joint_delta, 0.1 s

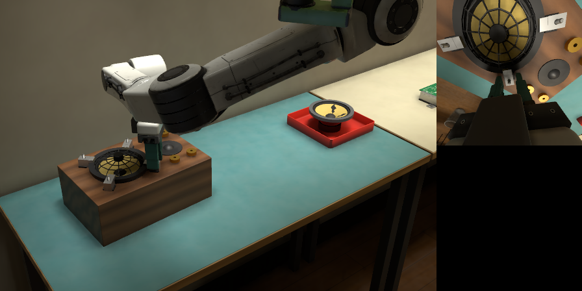R joints -43 73 104 90 -73 -77 -61, 792 -48 949, 0 0 -100, 19 -98 0, 29. Torso joints 577. Base. Camera 329 967 1650, 25 -82 -51, -96 -29 0

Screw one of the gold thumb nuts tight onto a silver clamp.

R497512488514490485495500 B500500500
